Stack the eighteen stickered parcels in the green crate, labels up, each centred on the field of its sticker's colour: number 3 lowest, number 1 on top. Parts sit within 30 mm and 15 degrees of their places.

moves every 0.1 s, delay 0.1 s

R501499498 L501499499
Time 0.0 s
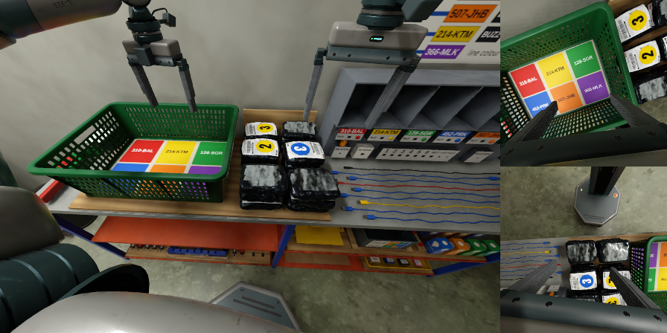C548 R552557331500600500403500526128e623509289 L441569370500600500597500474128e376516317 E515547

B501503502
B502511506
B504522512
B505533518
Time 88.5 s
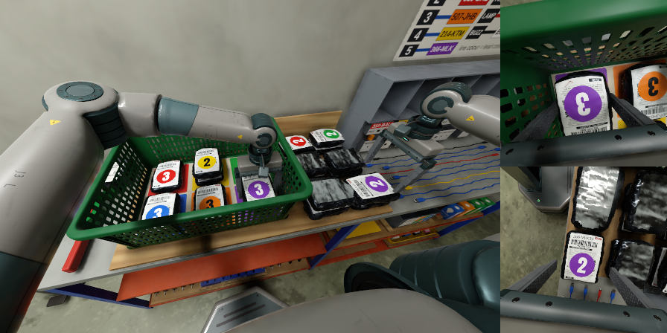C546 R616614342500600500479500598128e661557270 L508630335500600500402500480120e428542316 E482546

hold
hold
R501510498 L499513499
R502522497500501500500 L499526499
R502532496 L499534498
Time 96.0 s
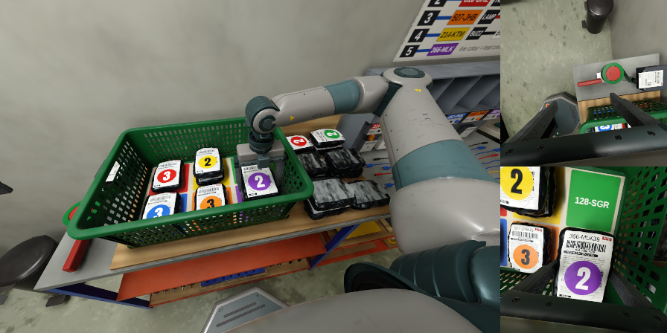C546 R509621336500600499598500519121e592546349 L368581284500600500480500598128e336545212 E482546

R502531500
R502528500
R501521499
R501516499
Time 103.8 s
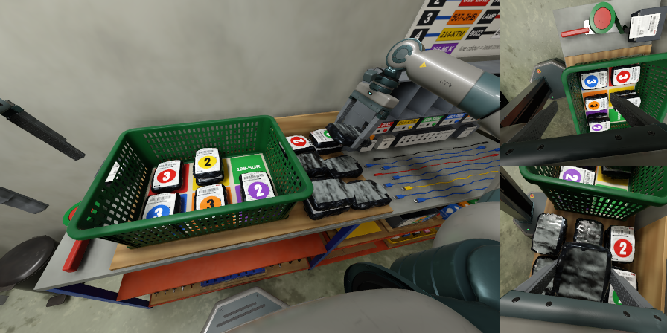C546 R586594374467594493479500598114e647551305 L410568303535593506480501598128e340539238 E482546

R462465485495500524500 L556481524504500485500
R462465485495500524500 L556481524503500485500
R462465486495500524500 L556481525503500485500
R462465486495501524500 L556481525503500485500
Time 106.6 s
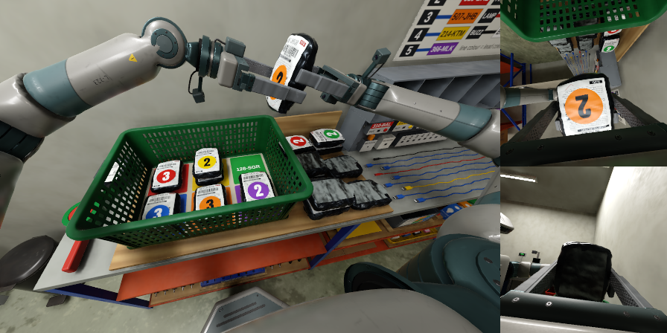C547 R522531351407468482481500598114e647557305 L527542351593533518481501598128e391543304 E482546

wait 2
R499498498
R498498498 L498500498
L497500498
hold
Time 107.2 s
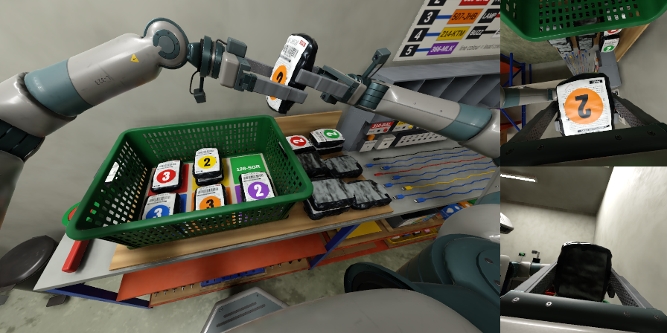C546 R522531350407468482481500598114e647557305 L527542351593533518481500598128e390543304 E482546

hold
R499498498
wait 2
L499498498501500500460
L499498498501500500460
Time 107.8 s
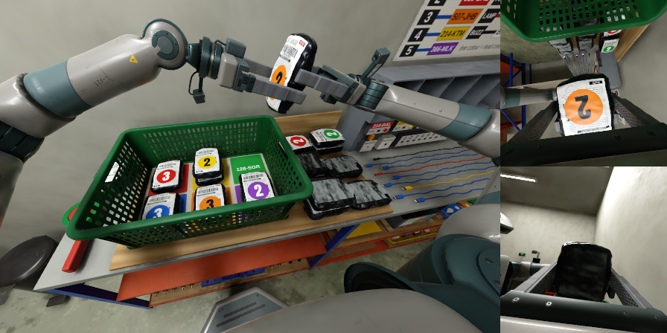C546 R522531350407468482481500598114e647557305 L526542351593533518481501598128e390543304 E482546

L499499498500500500460
L499499498500500500490
L500499498500500500490
L500499498500500500490
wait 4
R499498498500500501514
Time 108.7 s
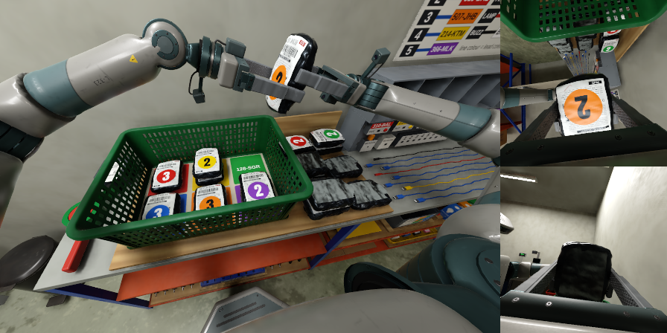C546 R522531350407468482480500598114e647557305 L526542351593533518481500598115e390543304 E482546

hold
R499499498
hold
R506502500 L493498497499499500500
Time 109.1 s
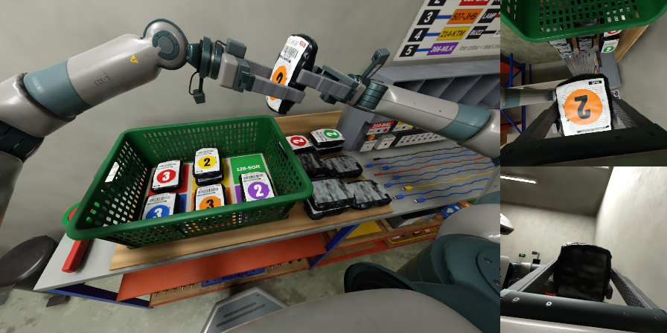C546 R522530350407467482480500598128e647558305 L527542351593533518481500598115e390543304 E482546

R523508503 L480498493496499502500
R538516505501500497500 L469501490492497504500
R542524503502500491500 L467507487487495507500
R535529498503500485500 L472515487484493509500
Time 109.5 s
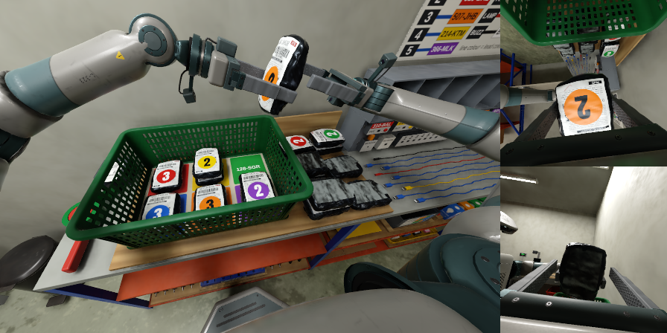C547 R532535352406470482481500598128e650557299 L519543349591538518477507597115e385541300 E482546

R525532494504500481500 L476520487482492511500
R517534491505500478500 L477523488481492511500
R512534491505500476500 L477523488481491512500
R510534490505500475500 L476523488481490512500
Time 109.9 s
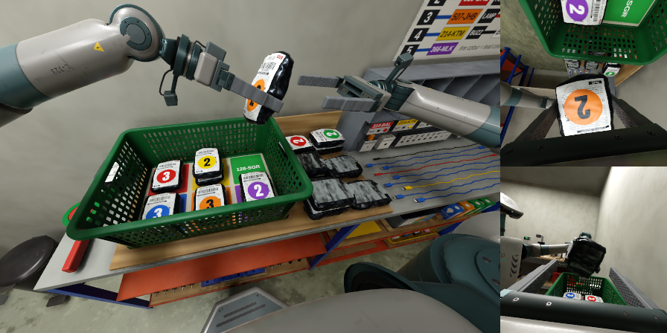C546 R539547350402494481481500598128e654556293 L511551345583553516466525591115e381533296 E482546

R511533490505500475500 L477522488482489512500
R512533489505500476500 L477522488483488512500
R513533490505500476500 L477522488484487512500
R514534490505500476500 L476522488484487512500e500475491
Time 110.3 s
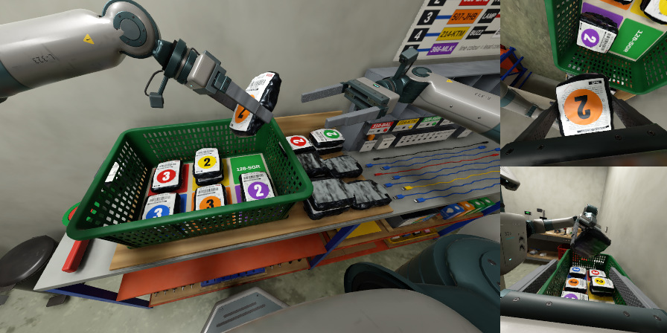C546 R543558347404522481481500598128e655554290 L504559342572568514450537579115e380525293 E482546

R514533491505500475500 L476521488484487512500
R514533490505500475500 L475521488485486512500
R514532490505500475500 L475521487486485512500
R515532490505500476500 L476521488487485513500
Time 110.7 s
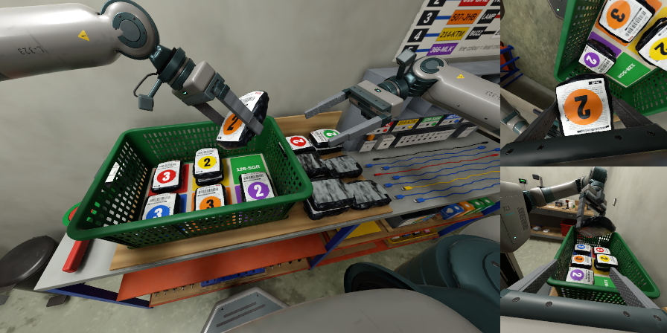C546 R548570344414549483481500598128e656554288 L496567338560579512433541562115e380518290 E482546

R515531491505500476500 L476521487487485513500
R516532491505500476500 L476521488488484513500
R516532491505500476500 L475521488488483513500
R517531491505500475500 L475520488489483513500
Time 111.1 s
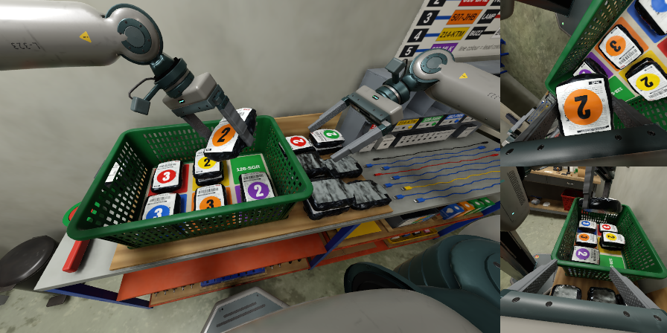C546 R554581342431571487481500598128e655553289 L488575335545589509417538541115e382511288 E482546

R517530490504500475500 L475520487490483513500
R517530491504500475500 L475520487491483514500
R518530491505500476500 L475520488492482514500
R518529491505500476500 L475520488492482514500
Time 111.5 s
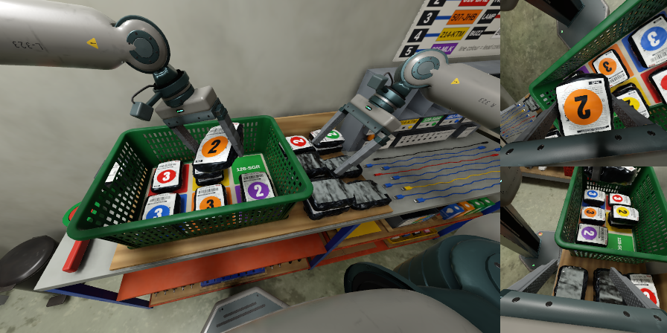C546 R560592339454588491482500598128e654553292 L479582331529596506406527519115e386505287 E482546

R518528491505500476500 L476519488493482514500
R518528491505500476500 L476521487494482514500e518483500
R518529491505500476500e489500521 L475525488495481514500e520484502
R517531491504499477500e488500521 L476533488496482513500
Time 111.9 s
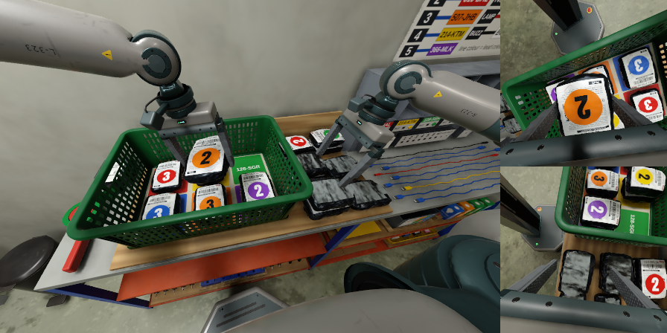C546 R566602336480598496482500598128e651554298 L471590327512599502401512496115e391499287 E482546

R515534493504499480500 L480546490497485512500
R511532494503500485500 L485558492498489509500
R506521496 L491565495
L496559497
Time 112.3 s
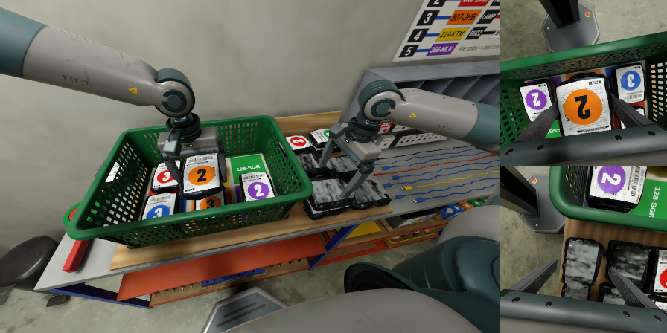C546 R570613335499600500482500598128e649555302 L466608325500600500402500481115e397502292 E482546

R500502498500500499500 L498538497
hold
L500502498
L500499498500500500500
